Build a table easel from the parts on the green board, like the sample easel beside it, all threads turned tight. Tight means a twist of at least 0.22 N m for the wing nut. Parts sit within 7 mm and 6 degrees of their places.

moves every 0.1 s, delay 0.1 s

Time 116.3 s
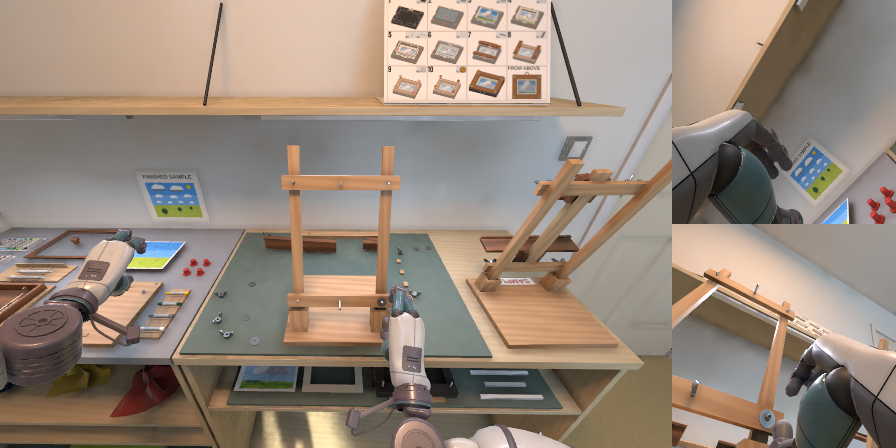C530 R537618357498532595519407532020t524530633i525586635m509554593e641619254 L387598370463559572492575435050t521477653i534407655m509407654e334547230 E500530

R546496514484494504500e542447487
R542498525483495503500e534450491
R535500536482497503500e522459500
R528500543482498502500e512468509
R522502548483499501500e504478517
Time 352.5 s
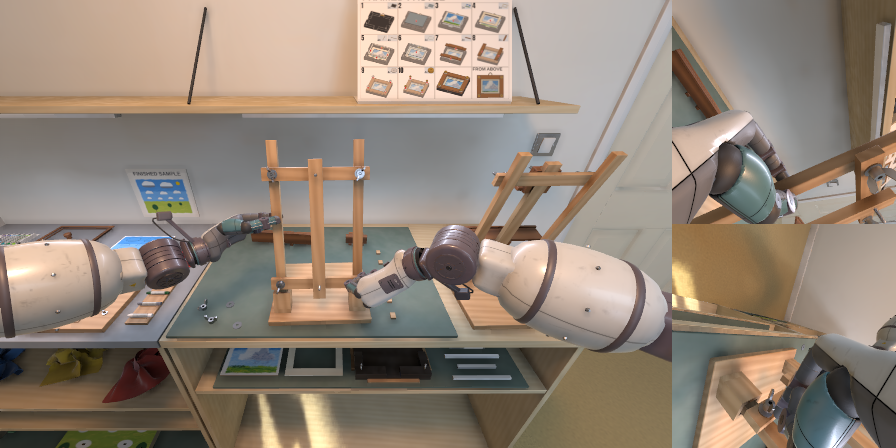C530 R522611376473548584418535454000t529554600i526560654m509555593e648576283 L467581393598479506500473404001t522457653i524427655m509444578e352553276 E500530

R509512498
R504514497
R500515496
R495515496i499504501
R490512497i499504502
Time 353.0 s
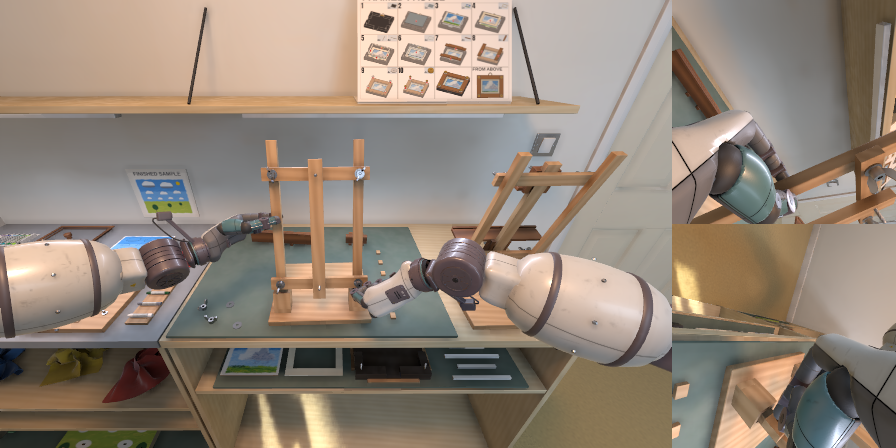C530 R524618375473548584418535454000t529555600i526559653m509555593e650578279 L467581393598479506500473404001t522457653i524427655m509444578e352553276 E500530

R487507498i499505502
R485503499i499505502e492502509
R484499500i500502501
R485494501i500499500
R488490502
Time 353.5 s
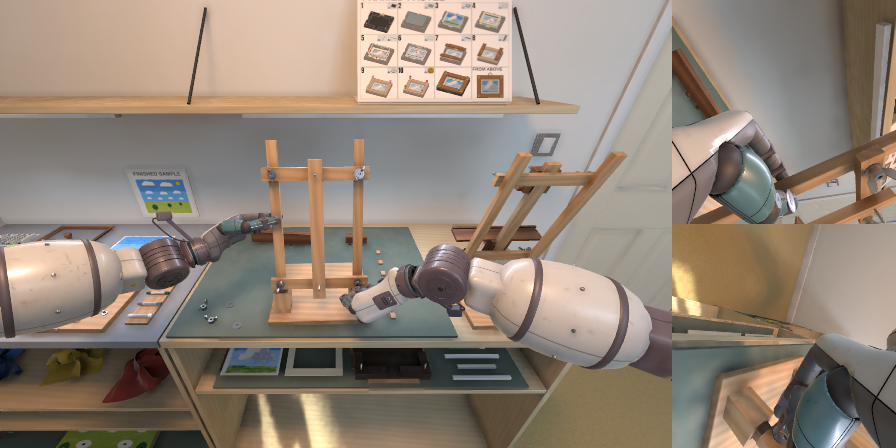C530 R518620374474548584418535454000t529555600i526561654m509555593e647580282 L467581393598479506500473404001t522457653i524427655m509444578e352553276 E500530

R491486503i500499500
R497485504
R501485504
R507487504
R511489504i500497499
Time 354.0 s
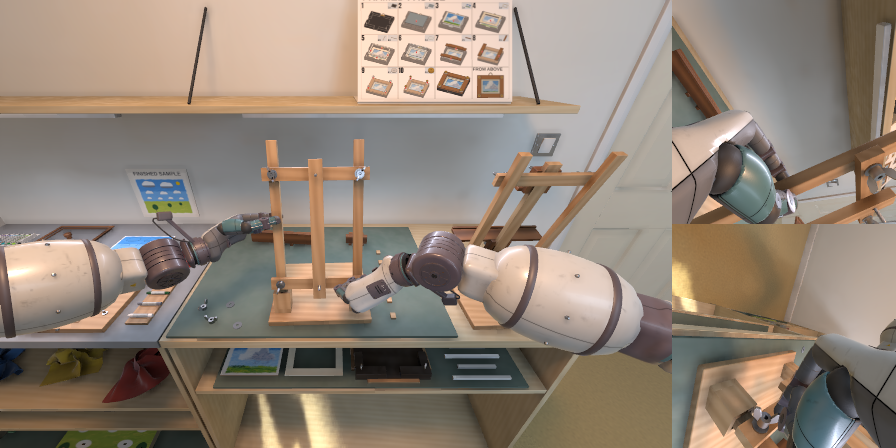C530 R515613376473548584418535454000t529555600i526562654m509555593e645578286 L467581393598479506500473404001t522457653i524426655m509444578e352553276 E500530

R514493503
R515497501
R515503500i501495498
R514507499
R511512498
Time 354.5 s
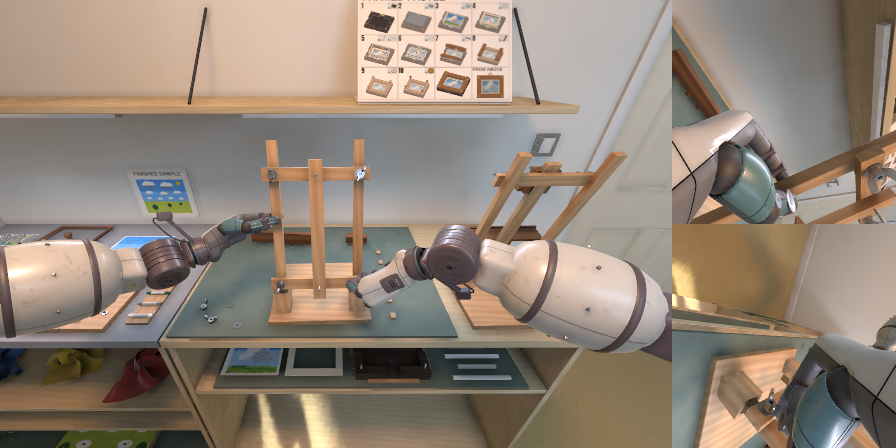C530 R522611377473548584418535454000t529555600i526560654m509555593e649576282 L467581393598479506500473404001t522457653i524427655m509444578e352553276 E500530

R507514496i501496499
R501516496
R497515496i500497499
R492513497i499501500
R489510497
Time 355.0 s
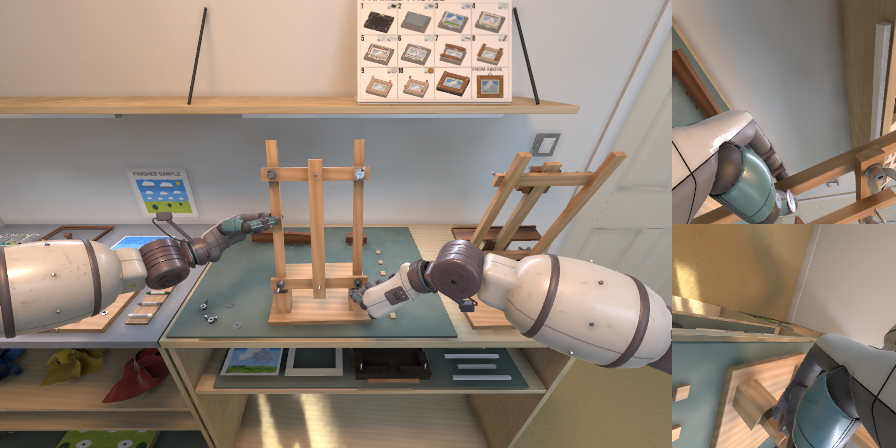C530 R524618375473548584418535454000t529554600i527555652m509555593e650578279 L467581393598479506500473404001t522457653i524427655m509444578e352553276 E500530

R486506498i499502500e493503508
R484501499
R485496501i499503501
R487493502
R491493502
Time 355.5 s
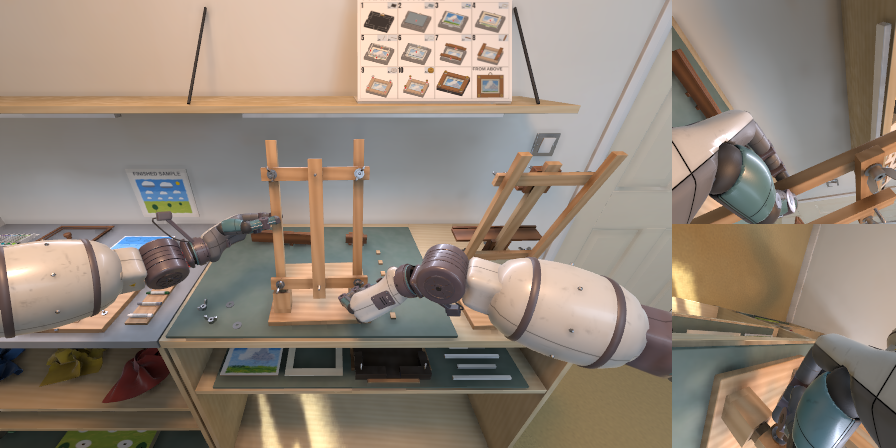C530 R517620374474548584418535454000t529555600i527553651m509555593e647580283 L467581393598479506500473404001t522457653i524427655m509444578e352553276 E500530

Ri499502501
R499498500501500500500
Ri500499500
Ri500498499 Lt502477491i504522491
R499498501
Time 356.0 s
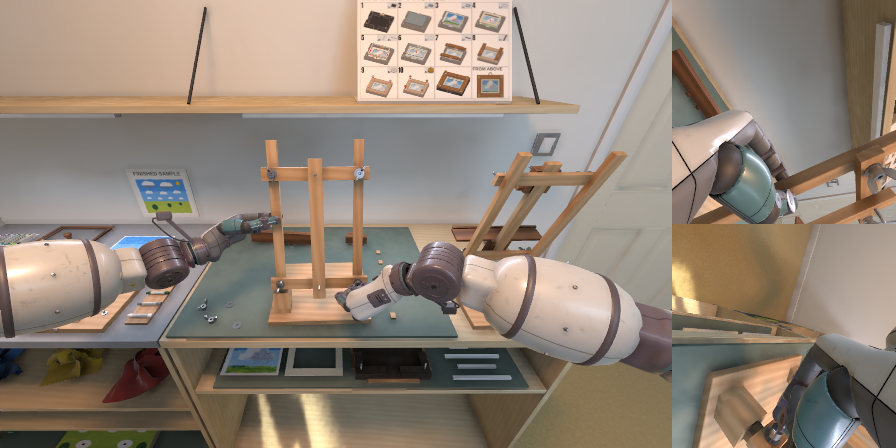C530 R516619374474548584418535454000t529555600i527555652m509555593e645580284 L467581393598479506500473404001t522457653i524426655m509444578e352553276 E500530

R498493502i500497499
R497488503
R499485503i500497499
R504485504
R509488503i501496498
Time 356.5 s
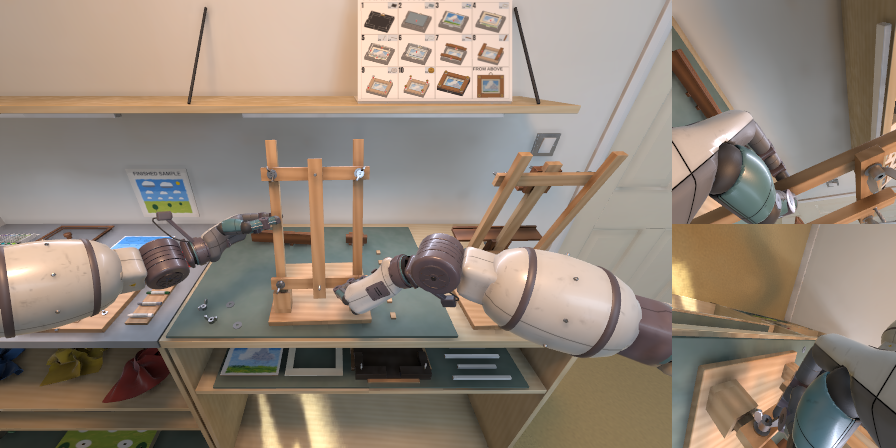C530 R515614376473548584418535454000t529555600i526556652m509555593e645579285 L467581393598479506500473404001t522456653i524426654m509444578e352553276 E500530

R513491503
R515496501i501495498
R516501501
R514506499
R512510498
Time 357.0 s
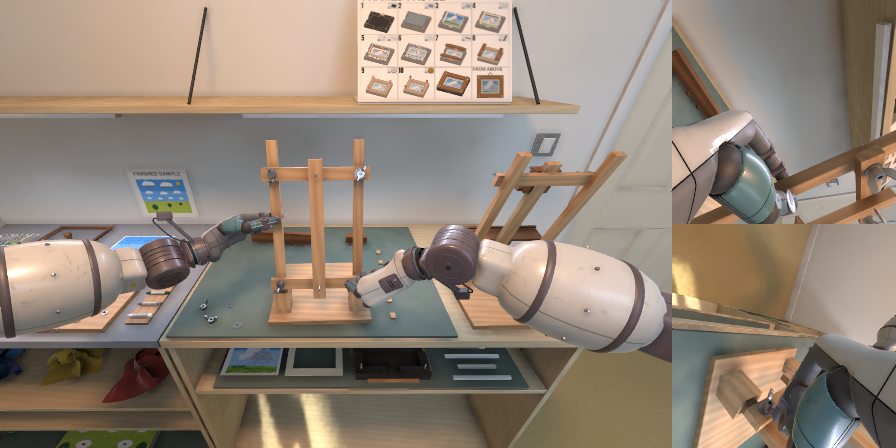C530 R522611377473547584418535454000t529554600i527554651m509555593e648576283 L467581393598479506500473404001t522456653i524427654m509444578e352553276 E500530

R508513497
R504515497
R500515496
R495514496i499500500
R490511497i499502501
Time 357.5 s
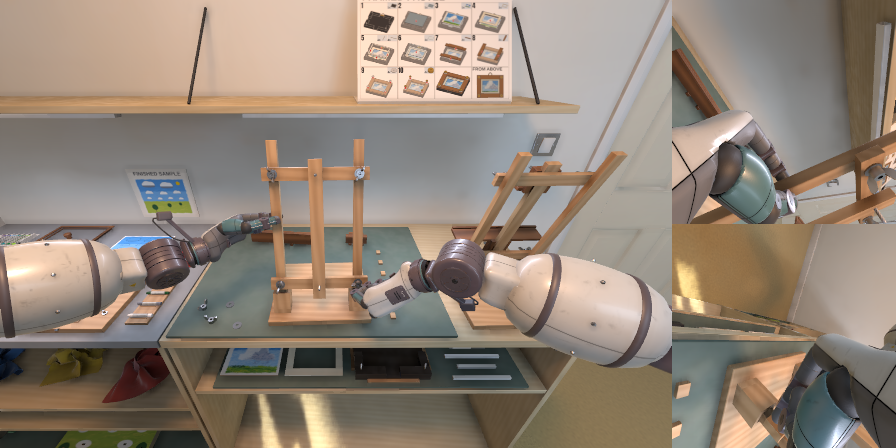C530 R524618375474547584418535454000t529554600i527552651m509555593e650578279 L467581393598479506500473404001t522457653i524427654m509444578e352553276 E500530

R486508498i499504501e493504508
R483502499i499504501
R483498500i499503501
R485493501
R488489502i499503501
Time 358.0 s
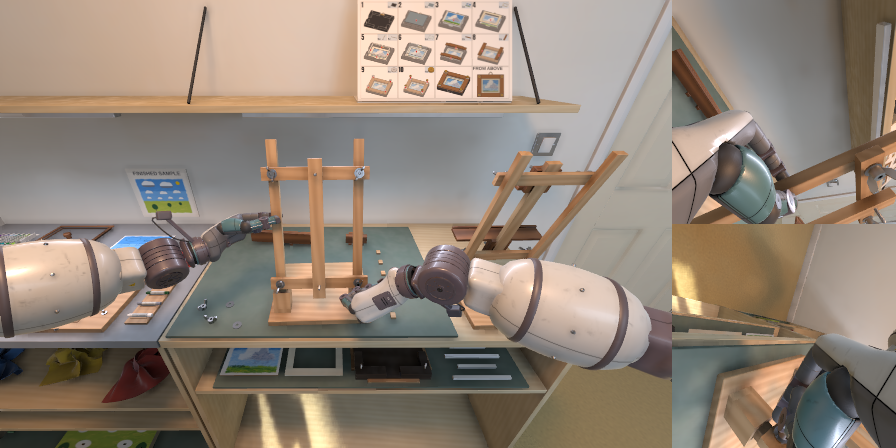C530 R518620374474548584418535454000t529555600i527554651m509555593e647580282 L467580393598479506500473404001t522456653i524427654m509444578e352553276 E500530

R491486503
R495484504i500501500
R501483504i499500500
R506485504
R511489504i500497499
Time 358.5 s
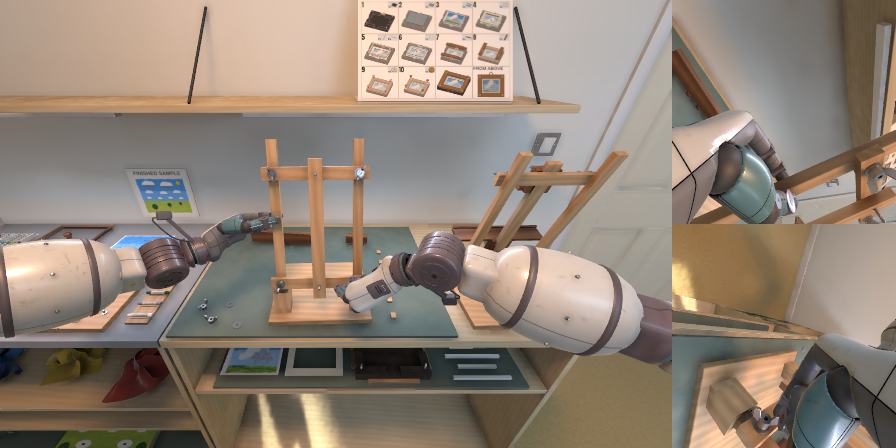C530 R516612376473548584418535454000t529555600i526559653m509555593e645578285 L467580393598479506500473404001t522457653i524427654m509444578e352553276 E500530

R514493503i501495498
R516499501i501494498
R515503500
R513508498i501494498
R511511498i501493497
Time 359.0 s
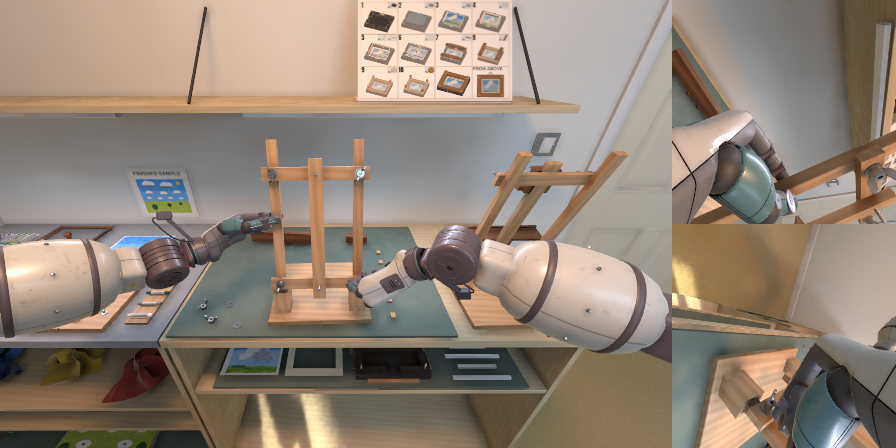C530 R522611377473547584418535454000t529555600i527555652m509555593e649576282 L467580393598479506500473404001t522457653i524427654m509444578e352553276 E500530

R506514497
R502514496
R500509497i500501501
Ri499504502
Ri499504502
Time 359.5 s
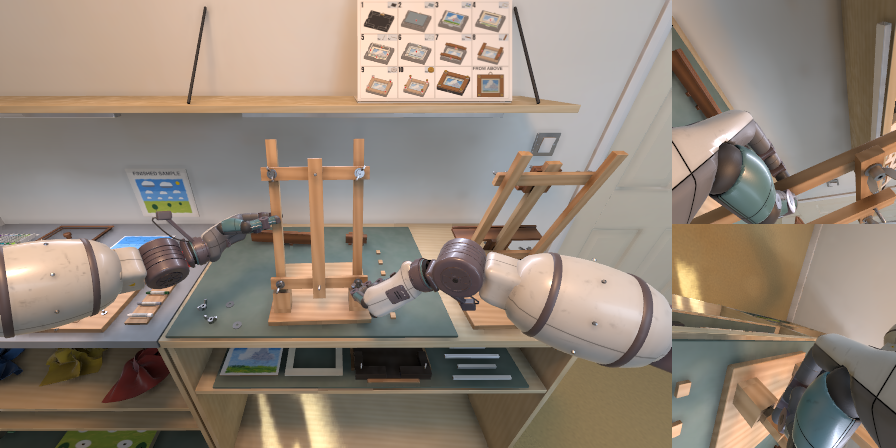C530 R525617375474547584418535454000t529554600i527553651m509555593e650578279 L467580393598479506500473404001t522457653i524427654m509444578e352553276 E500530

Ri499505502
R498502500i499507502
R495506499i499508502 Lt501477492
R491509498
R485508498e493504507
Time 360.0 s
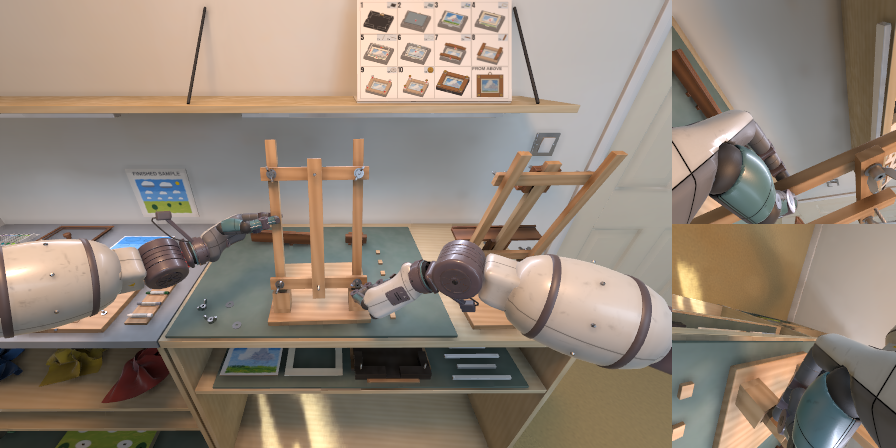C530 R525618375474548584418535455000t529553600i527556652m509555593e650578279 L467580393598480506500473404001t522456653i524427654m509444578e352553276 E500530

R482504498500500500500i498506502
R481498500i498507502
R483494500i498506502
R487491501
R489488503i499504501
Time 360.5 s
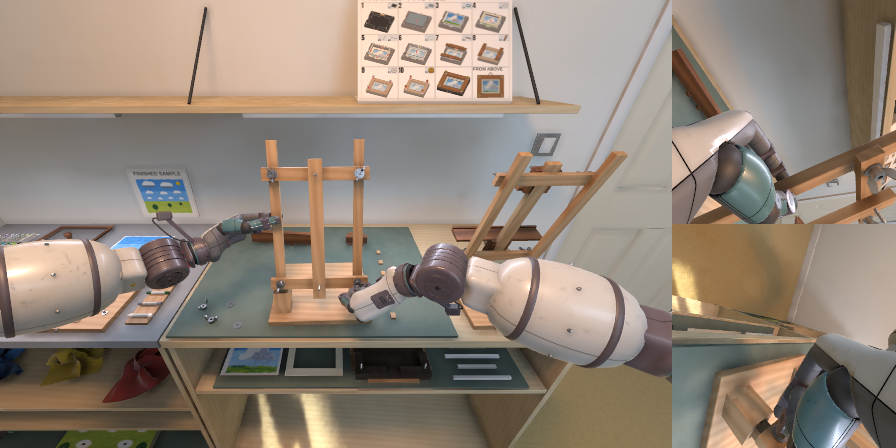C530 R517620375474548584418535454000t529554600i525562654m509555593e646581283 L467581393598479506500473404001t522457653i524427654m509444578e352553276 E500530

R494486504
R499485504i499502500
R504486504i499502500
R509488504i500499500
R513492503i500496499
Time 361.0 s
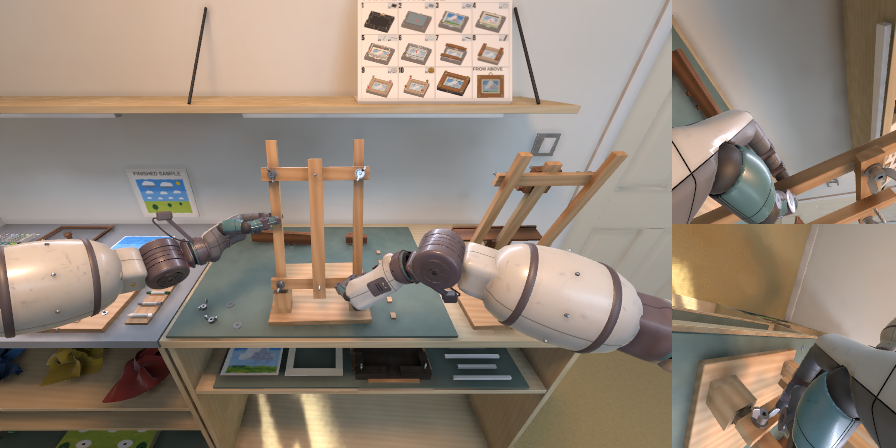C530 R516612377474548584418535454000t529555600i524569656m509555593e645579286 L467581393598479506500473404001t522457653i524427654m509444578e352553276 E500530

R515496502i501493498
R516502501
R515506499i501494498
R512509498i501494499
R509512497i501494499
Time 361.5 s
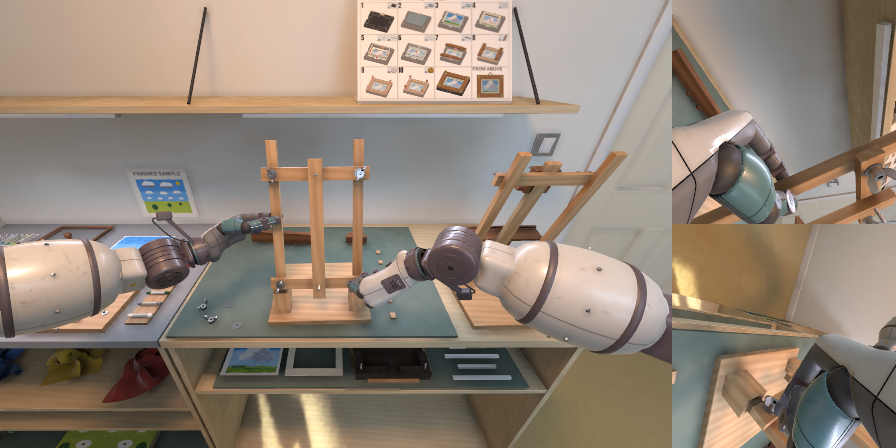C530 R523612377474548584418535454000t529555600i526561654m509555593e649577282 L467581393598479506500473404001t522457653i524427654m509444578e352553276 E500530

R503514497
R499515497i500499500
R494513497i500501500e498503501
R491512496
R487508497
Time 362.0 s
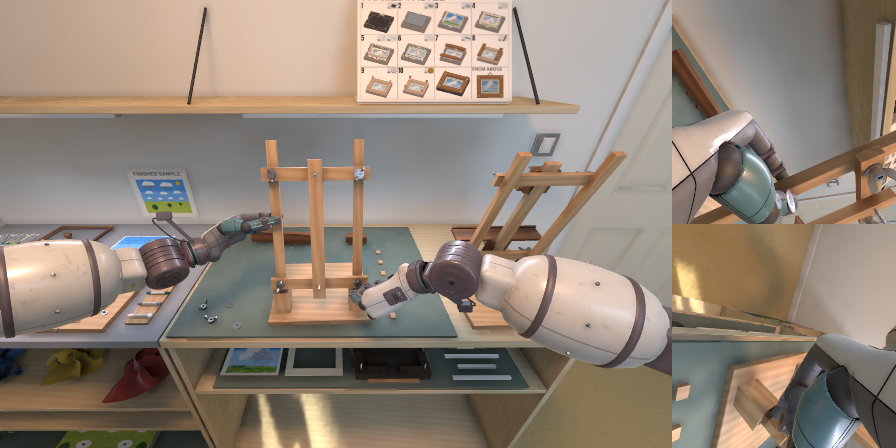C530 R523619376474548584418535455000t529554600i526557652m509555593e650579280 L467581393598479506500473404001t522457653i524427654m509444578e352553276 E500530

R485505499i499504502
R484499501
R486494502i499505502
R488489502
R492486503
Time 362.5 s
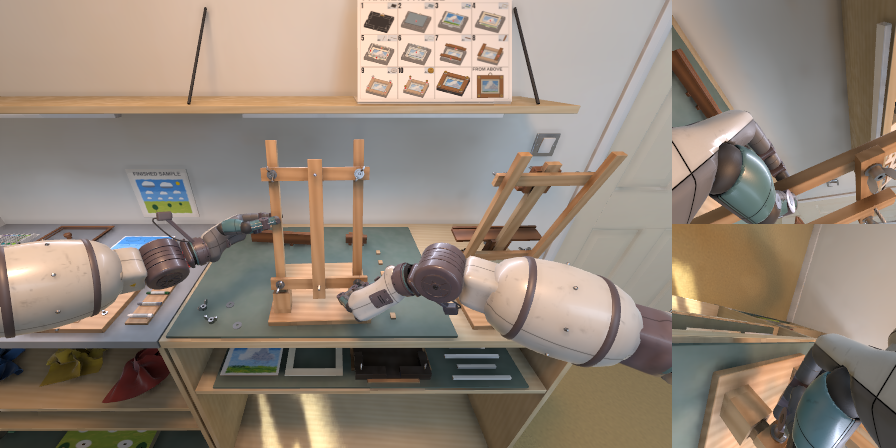C530 R516619375474548584418535454000t529555600i526559653m509555593e646581283 L467581393598479506500473404001t522457653i524427654m509444578e352553276 E500530

R497484504i500501500
R501484505
R506487504
R511490503i500496499
R514494502
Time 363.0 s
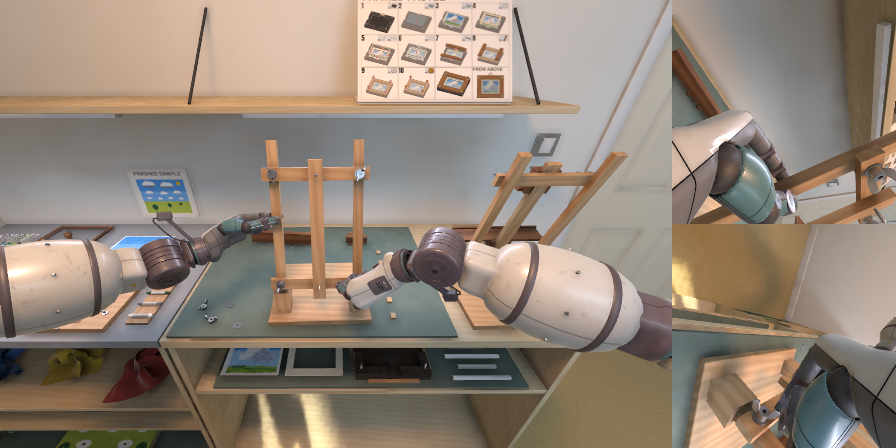C530 R516612377474548584418535454000t529555600i525563654m509555593e645579286 L467581393598479506500473404001t522457653i524427654m509444578e352553276 E500530

R515497501i501494498
R510498497i501496498
R504497492i501496498
R501500488i500497499
R498502487i500499500
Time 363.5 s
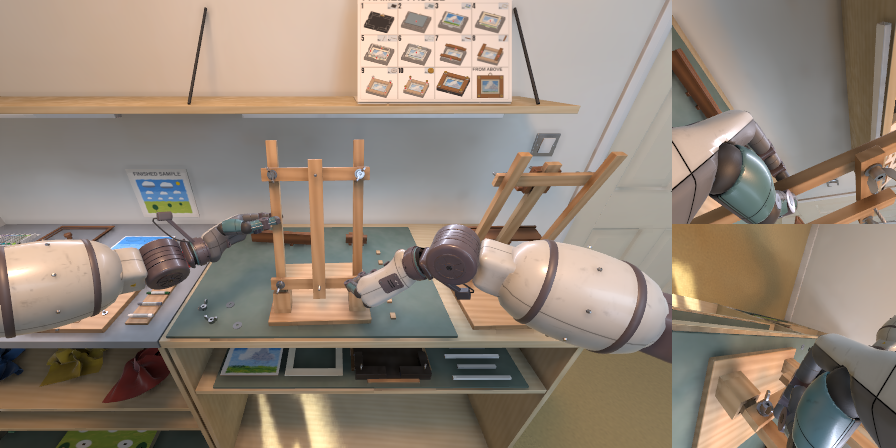C530 R521610375474548584418535454000t529555600i526559653m509555593e648577282 L467581393598479506500473404001t522457653i524427654m509444578e352553276 E500530

R491502491i500498500
R486500495i500501500e494501508
R489500498i500502501
Ri500501500
hold
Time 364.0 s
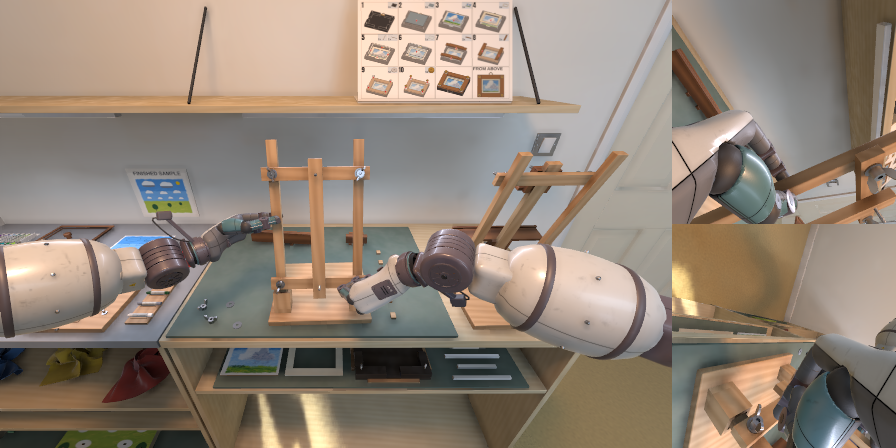C530 R517610372474548584418535454000t529555600i526559654m509555593e648577283 L467581393598479506500473404001t522457653i524427654m509444578e352553276 E500530

Ri499500500
Ri500501501
L500501501
Ri500499500 L500502502
L500502502
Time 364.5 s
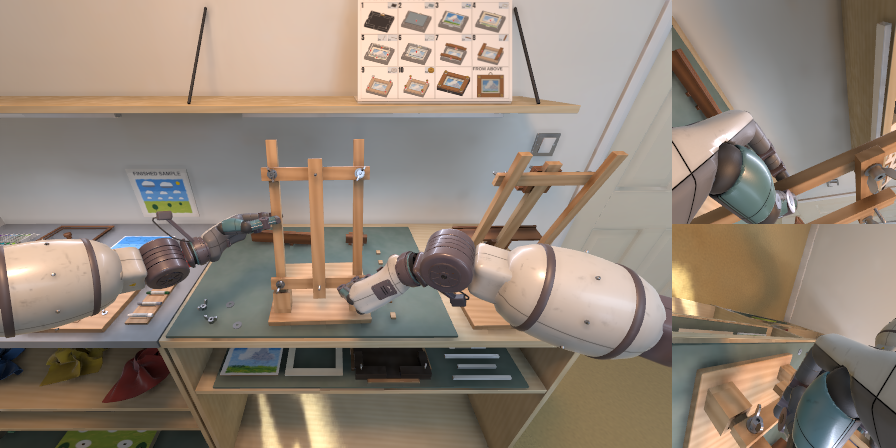C530 R517610372474548584418535454000t529555600i526560654m509555593e648577283 L467581393598479506500473404001t522457653i524427654m509444578e352553276 E500530

hold
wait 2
Rt500501506i499507502
Rt499495528i497528505
Rt495470550i496547504
Rt493441546i497557498
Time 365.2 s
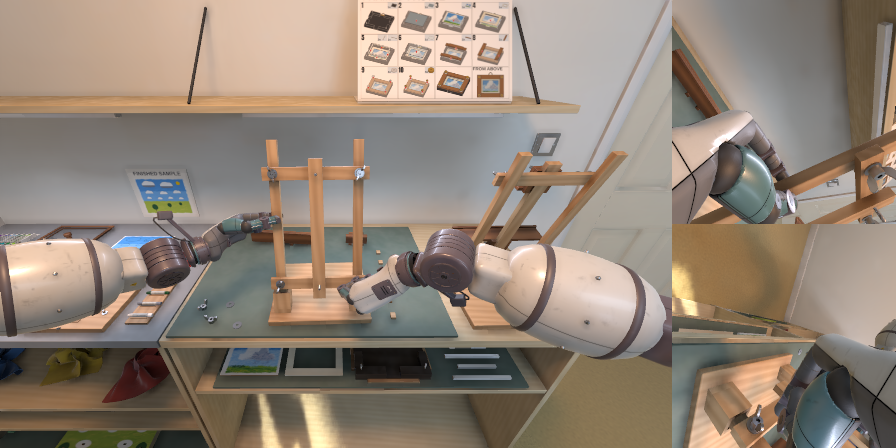C530 R517610372474548584418535454000t529555608i525569656m509555593e647577283 L467581394598479506500473404001t522457653i524427654m509444578e352553276 E500530

Rt494438524i499544494
Rt497461505
Rt499483498
Rt499493498
Rt500499500i499500500
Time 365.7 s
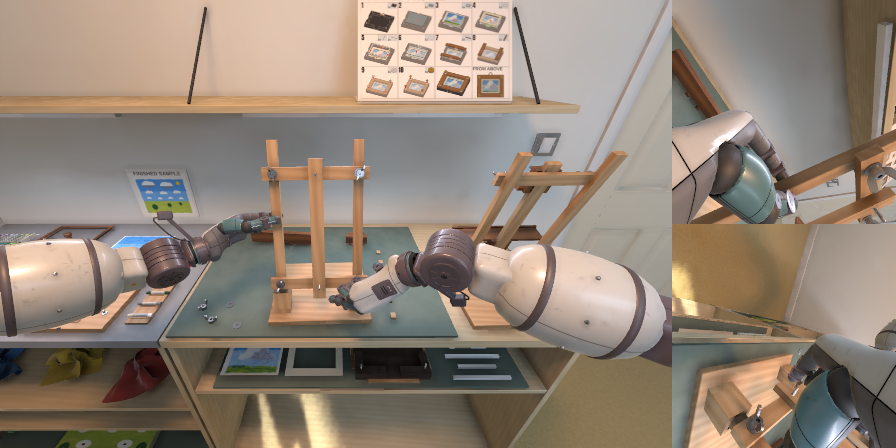C530 R517610372474548584418535454080t522490653i522625654m509555593e647577283 L467581394598479506500473404001t522457653i524427654m509444578e352553276 E500530

R500494500502499498500t500507501i500496501
R502484499504498494500t500511501i500492500
R504475497507497490500t500513501i500490500
R504469495509495487500i500490499
R505467496509495485500i500490500 Lt500476492
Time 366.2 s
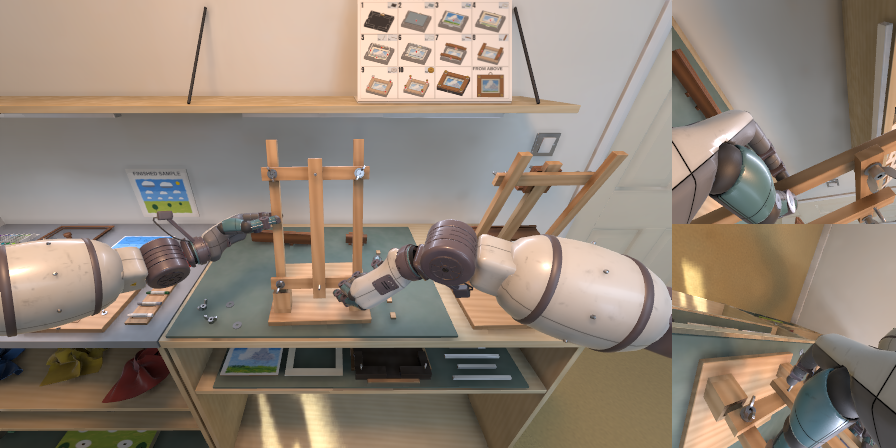C530 R518604371475545586423544454068t521497654i522617655m509555593e648573284 L467581394598479506500473404001t522457653i524427654m509444578e352553276 E500530

R504467498509495485500t500501498i500490500
R503468501508496484500t500504499i500489500
R501468504508496483500t500508500i500489500e490473518
R500469506508497483500t500510500i500489500e488471519
R500469507508497483500t499511500i500489500
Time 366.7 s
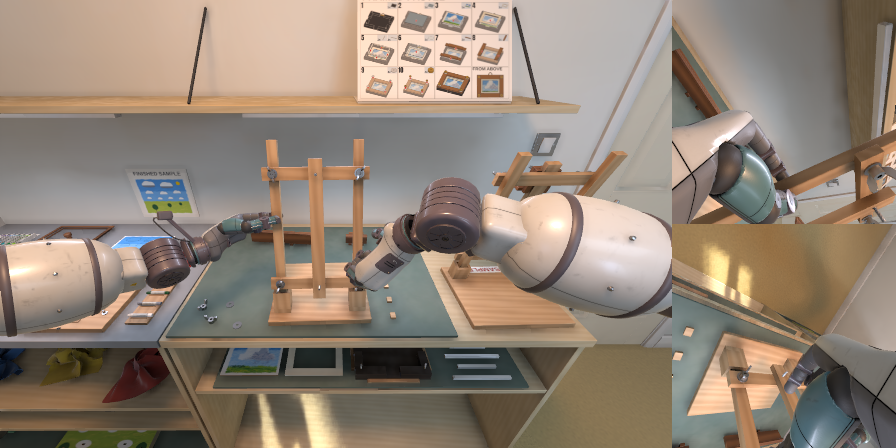C530 R520586370478537590444571458051t522506653i522600655m509555593e645561291 L467581394598479506500473404001t522457653i524427654m509444578e352553276 E500530

R500470507507498483500t500510500i501489500
R500469508506498482500t500510500i501489500
R499470509506498482500t500510500i501489500
R498470510505499482500t500510500i501489500
R498470510505499482500t500511500i501495500
